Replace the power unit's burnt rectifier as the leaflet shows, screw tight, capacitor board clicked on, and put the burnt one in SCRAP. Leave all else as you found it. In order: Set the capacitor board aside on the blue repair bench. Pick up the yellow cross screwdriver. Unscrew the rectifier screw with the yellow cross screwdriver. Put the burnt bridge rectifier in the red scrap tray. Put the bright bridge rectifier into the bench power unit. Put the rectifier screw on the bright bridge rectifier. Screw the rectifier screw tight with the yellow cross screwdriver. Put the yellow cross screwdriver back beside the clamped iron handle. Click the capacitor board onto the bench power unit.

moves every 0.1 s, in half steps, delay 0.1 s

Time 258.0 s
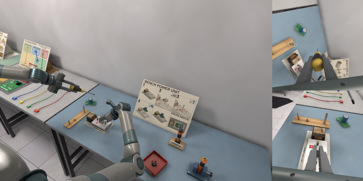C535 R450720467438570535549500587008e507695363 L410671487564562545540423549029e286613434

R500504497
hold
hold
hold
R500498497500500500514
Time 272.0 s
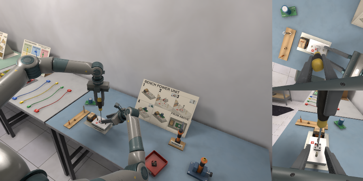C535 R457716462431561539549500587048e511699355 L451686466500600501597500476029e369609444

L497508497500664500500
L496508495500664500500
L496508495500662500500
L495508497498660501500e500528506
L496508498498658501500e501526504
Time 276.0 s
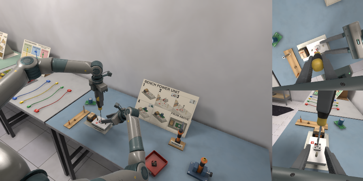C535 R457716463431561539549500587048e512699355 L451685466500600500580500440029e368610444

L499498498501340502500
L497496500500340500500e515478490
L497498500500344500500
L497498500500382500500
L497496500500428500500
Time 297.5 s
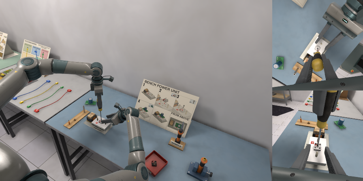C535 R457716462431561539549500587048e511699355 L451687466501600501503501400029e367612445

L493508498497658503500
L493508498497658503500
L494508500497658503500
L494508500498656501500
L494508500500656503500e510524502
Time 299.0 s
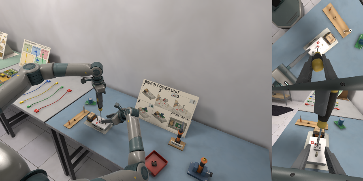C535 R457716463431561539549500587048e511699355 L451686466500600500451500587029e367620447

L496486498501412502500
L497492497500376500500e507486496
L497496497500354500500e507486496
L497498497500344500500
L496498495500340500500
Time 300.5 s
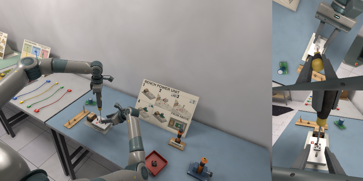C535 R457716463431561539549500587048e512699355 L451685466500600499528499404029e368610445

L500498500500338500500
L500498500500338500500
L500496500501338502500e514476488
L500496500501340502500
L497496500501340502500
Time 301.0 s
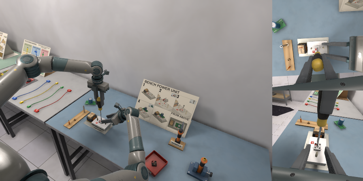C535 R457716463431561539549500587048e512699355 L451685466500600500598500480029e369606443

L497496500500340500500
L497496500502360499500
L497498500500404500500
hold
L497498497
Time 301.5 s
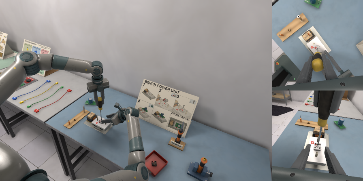C535 R457716462431561539549500587048e511699355 L451685466500600500582500558029e370602441

hold
L497498497
hold
L499500498
L497504497
L497510497
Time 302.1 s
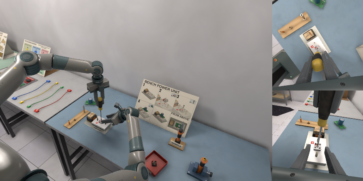C535 R457716462431561539549500587048e511699355 L451685466500600500580500560029e370602441

L496514498
L497516500500504500500
L499510498500512500500
L497508497500538500500
L497508497500580500500
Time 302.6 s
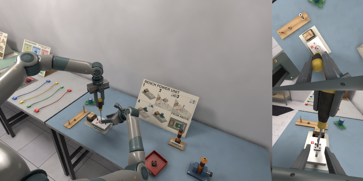C535 R457716462431561539549500587048e511699355 L451687466500600500582500557029e370603442

L497508497500620500500e499526508
L497508497500644500500
L497508497500656500500
L497508497500658500500
L497508497497660500500
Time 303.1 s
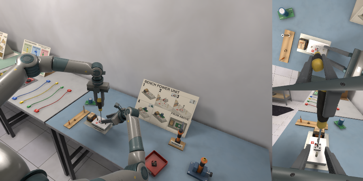C535 R457716462431561539549500587048e511699355 L451687466500600501598500480029e369606443

L496508498497660500500
L495508497497662500500
L495508497498662501500
L495508497498658501500e502530506
L495508497498638501500e507526505
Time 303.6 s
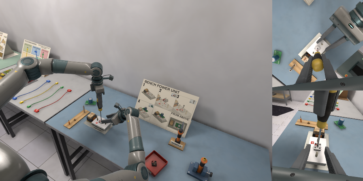C535 R457716462431561539549500587048e511699355 L451687466501600501530501405029e368611445

L495508497498616501500e505522503
L496508498498596501500e507518502
L496508498498586501500e507518502
L496508498498568501500
L495508497498552501500
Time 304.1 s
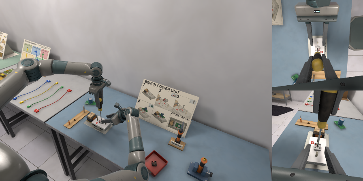C535 R457716462431561539549500587048e511699355 L451687466501600500459501409029e367613445

L495508497498538501500
L496508498498532501500
L496508498498530501500
L496508498498530501500
L496508498498530501500
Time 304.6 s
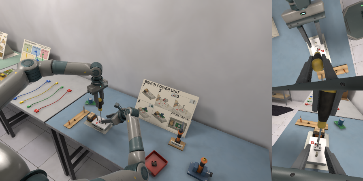C535 R457716462431561539549500587048e511699355 L451687466501600500436501423029e367615446

L496508498498528501500
L496508498500528503500
L496508498500528503500
L496508498500528503500
L496508498498530501500
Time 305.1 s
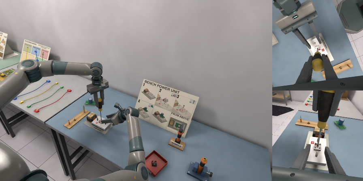C535 R457716462431561539549500587048e511699355 L451687466501600500424501435029e367615446

L499498498500494500500
hold
hold
hold
hold
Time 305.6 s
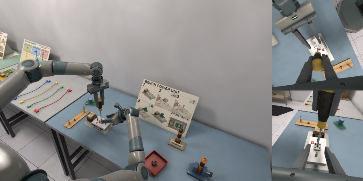C535 R457716463431561539549500587048e511699355 L451687466501600500425500434029e367615446

R502492496 L496496498500496500500
R505486493 L497490500500492500500
R511474491 L497476500500484500500
R517462486 L497460497500478500500
R522446476 L497446487499478496500
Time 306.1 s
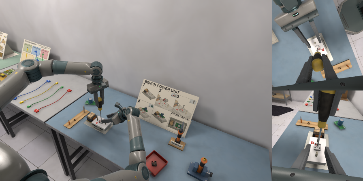C535 R459713462431561539549500587048e513698354 L451685466501600500430500429029e367614446

R525436465500500503500 L493438477495484491500
R522426449500498506500 L489442459492502481500
R515420434498498510510 L484452445487520472500
R510416423496498511500 L481462429484536463500
R507414413498498513500 L477470417485546458500
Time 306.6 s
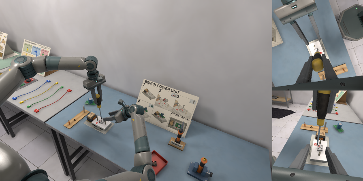C535 R463701454429559539549502587058e519695351 L449675460511599496430504428029e360611446

R506412408498498513500 L474474411487552454500
R506412405496498514500e533494456 L474476409487554451500e387556515
R500412405496496514500 L476476407490554448500
R494414407496496514500 L477478406493554446500
R484416408496496514500 L479478405499552443500
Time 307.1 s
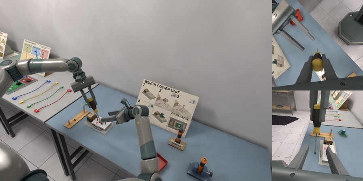C535 R464682435423553537548508587058e528693340 L445670442539589478414527457029e334621450

R476418407496496514500 L480478403500550442500
R466420408496496514500 L482478402503548439500
R463420411498496513500 L483478401505546438500
R459422412498496513500 L483478401508544435500e419590482
R458422415498496513500 L483478404511540436500
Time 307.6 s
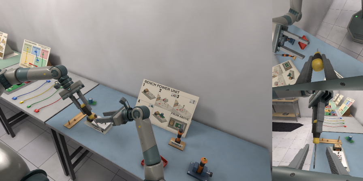C535 R459669419419548535546513588058e532692334 L442667425560572465420558483029e320634449

R459428419496498511500 L483478409510534438500
R463434426496498511500 L485480418511530446500
R470450441 L488484437509522455500
R479464457498498507500 L492488454507516468500
R489480475
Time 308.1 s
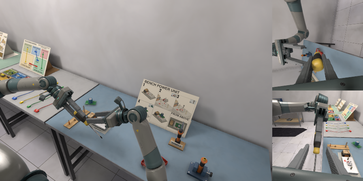C535 R452656405416543533544518588058e535689331 L439663409575548455447585503029e306651444

R494490487500498503500
L499498493
hold
hold
hold
L497498497
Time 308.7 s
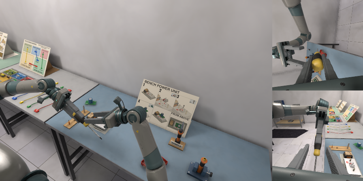C535 R451655403415542533543519588058e536688331 L439663408576546454450587504029e305652444

hold
R494502500
R489508502
R478518505
R470528508498500501500
R464536510
R461540510
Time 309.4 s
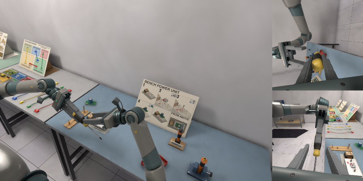C535 R448658404415542532543519588058e533691332 L439663407576546454450587504029e305652444

R465538509
R471534503
R480524501
R487516500
hold
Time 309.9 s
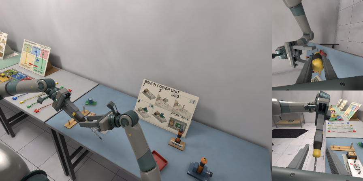C535 R443664406415541532543520588058e530696332 L439663408576546454450587504029e305652444

hold
hold
R499500498500500500460
R497500497500500500460
R497500497500500500460
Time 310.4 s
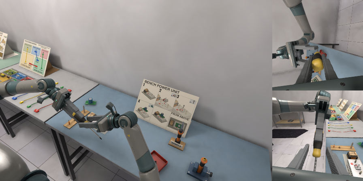C535 R442665406415541532543520588046e530696332 L439663408576546454450587504029e305652444

R500500497500500500490
R500498497500500500490
R500498497500500500490
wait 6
R502500499
hold
hold
hold
L497496497500500497530
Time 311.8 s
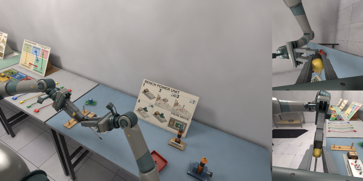C535 R442666406415541532543520588027e530696331 L439663408576546454450586504029e305652444

hold
hold
L500498497500500500500
L499498498
L494494502
L482490507
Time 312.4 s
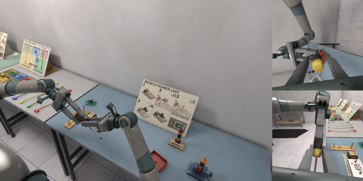C535 R442666406415541532543520588027e530696331 L439663408576546454451587504059e305652444

L463478518
L445468531
R507500496500502500500 L431460543498500501500e442480479
R520502496499504498500 L427460550497498503500
R549506495496508498500e514496467 L435470556493492504500
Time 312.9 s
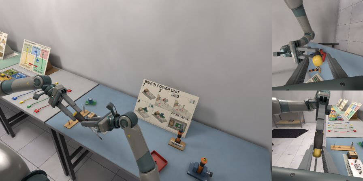C535 R443666406415541532543520588027e530696330 L430658413576546454450587504059e296650441

R579510493495514497500e525492449 L449488560490486506500
R608516491493518495500 L467508566485482510500
R633522489492522494500 L482524568484478512500
R648524489491526492500 L490532569480474514500
R657524489489528493500 L493536569480472514500
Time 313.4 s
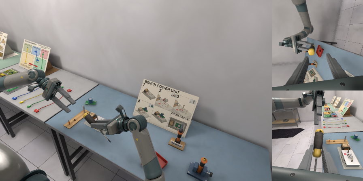C535 R457668405419544538551522583027e535694320 L422657424578546457447584493059e289649437

R658524488489528493500 L492538570479472513500
R658524488491528492500 L492540570479472513500
R658524488491528492500 L493540572479472513500
R660524490491530492500 L493538572479472513500
R660524490491530492500e518468435 L495538571479470513500
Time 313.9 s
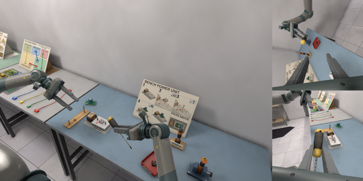C535 R491674403430551550568525569027e544686298 L421666440581548466442576470059e287650436

R660524490491530492500 L492538570478470511500
R658524488492530491500 L492538570479470510500
R661524488492532491500 L492538570479470510500
R661524488492532491500 L493538572479470510500e505500503
R661524488492532491500 L493538572479470510500e505500503
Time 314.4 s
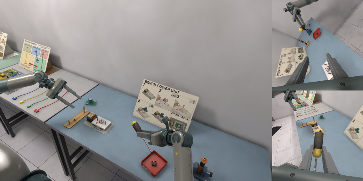C535 R523679402444557560581525553027e547680287 L420673454583550475445566448059e287651436

R661524488492532491500 L493538572478470508500e505500503
R661526488494534490500 L492538570478470508500
R660524487494534490500 L492538570480470507500
R661524485494536490500 L490538572480470507500
R661524485494534490500 L490538572478470505500
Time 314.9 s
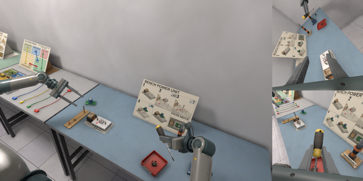C535 R554684399461563567592522533027e549674282 L419681468584551484454553429059e288652436

R663524487492536488500e509482516 L490538572478470505500
R663524487492536488500 L490538572478470505500
R663524487491536487500 L490538572478468505500
R661524485491536487500 L490540572480468504500
R661522485491536487500 L490538572480468504500
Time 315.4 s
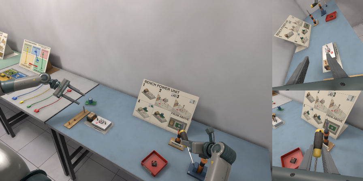C535 R586689397481568571598517510027e550670285 L418689482585553493468540414059e291653437

R663522484491538487500 L490538572480468504500
R663522484490538485500 L490538572479468503500
R663522484490538485500 L490538572479468503500
R657524484487538485500 L490538572480468501500
R643530485488534486500 L490538572480468501500
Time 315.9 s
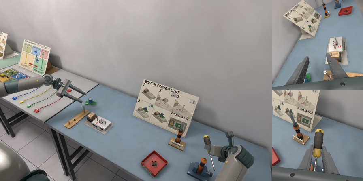C535 R618694394503573568599509486027e552665296 L417696496584554503486526404059e295655439

R623538487488530486500 L490538572480468501500
R590554491491522489500 L490538572479468500500e537508516
R559570495493516492500 L489538573479468500500e534504513
R529584497 L487536571480468498500
R511590498 L489536570480468498500
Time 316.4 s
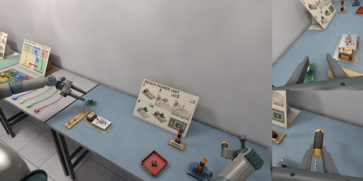C535 R638703391518576562596502470027e553662307 L415703509582556511505513401059e299656441

R502590499 L488534566483470499500
R497580500 L491530557483472499500
R496562501 L491524545489478499500
R494542500 L493516532492484499500
R496522498
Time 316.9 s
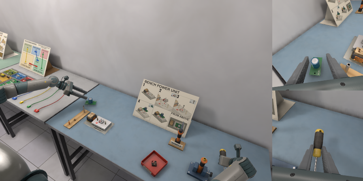C535 R640721392520576561595501469027e550667311 L414710522580557520524501403059e306658443

L497502508
hold
hold
hold
hold
hold
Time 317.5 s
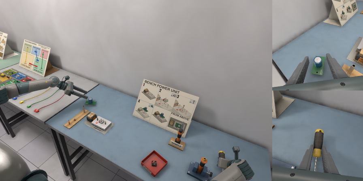C535 R640723392520577561595501468027e550668311 L414711524579557522527499404059e307658443

R493494498
R492494499
hold
R493494498
hold
hold
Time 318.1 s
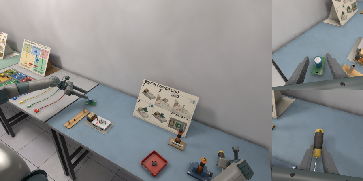C535 R639723392520577561595501468027e550668310 L414711524579557522527499404059e307658443

hold
R496498498 L502502499
R497504497 L507508502
R496512498 L519520507
R496520498 L530530511
R496526498 L536540511
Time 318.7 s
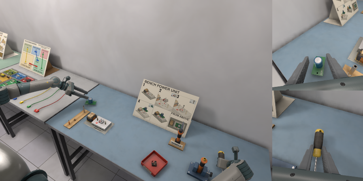C535 R639724392520577561595501469027e550669311 L416714525579557522527499404059e310660444

R496528498 L533548511500498500500
R496524498 L526550509
R496520498 L515552505
R496514498 L505548503
R496510498 L500542500
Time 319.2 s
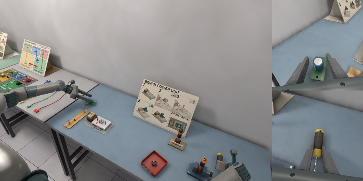C535 R639730392520576561595501469027e549670313 L421724527579557522527499404059e318666444

L499532498
L497522497
L499510498
hold
hold
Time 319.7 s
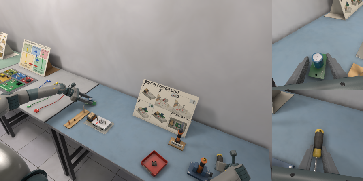C535 R639731392520576561595501469027e549670314 L421728527579557522528499404059e320669444

hold
R496498498499500498527 L499498498500500500460
L499500498500500500460
R496500498 L499500498500500500460
L497500497500500500490
L497500497500500500490
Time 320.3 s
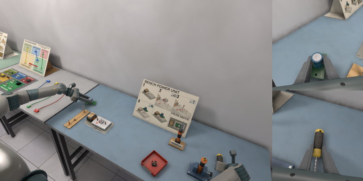C535 R639731392520576561595500469027e549670314 L422728527579557522528499404034e320669444

L497500497500500500490
hold
hold
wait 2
R496492498 L499488498
R496488498 L499476498
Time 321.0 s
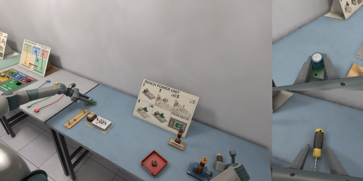C535 R640731392520577561595500469054e549670314 L422728527579557522528500404034e320669444

R494482500 L497448500
R495476497 L497420500
R495468497 L496392498
R495464497 L497376497
R495460497 L500366494
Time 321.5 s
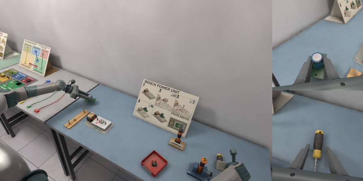C535 R639729392520577561595500469054e549670312 L422719527579558522528499404034e317663445

R495460497e500496497 L502370487500504500500e487426509
R493460495 L514386470500508500500e487436506
R493460492 L525408447500512500500e488448505
R492460488 L542440417499520498500e494468502
R493458485 L557464391499526498500e498484501
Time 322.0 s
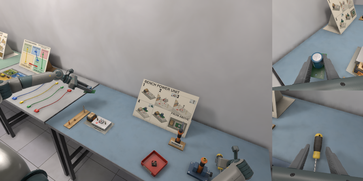C535 R639721391520577561595500468054e550669308 L424695522579558520524500403034e312648447

R493458482 L565482373499530498500
R490462482 L570492364500532500500
R490460482 L572496359500534500500
R492460481 L573496358500534500500
R490460482 L572498357499534498500
